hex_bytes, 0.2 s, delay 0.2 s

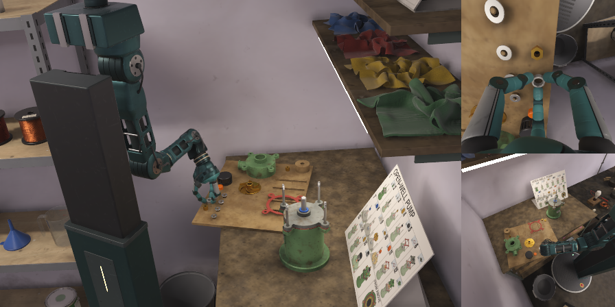R -165 1014 1541, 0 100 0, -69 0 72, 21, tips 0 -18 152, 17 10 152, -16 9 152. Base. Camera 1041, -4 47 88, 100 8 0

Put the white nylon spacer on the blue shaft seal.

7FD7F17AD800800800F9E800800800805808813800800800800800800
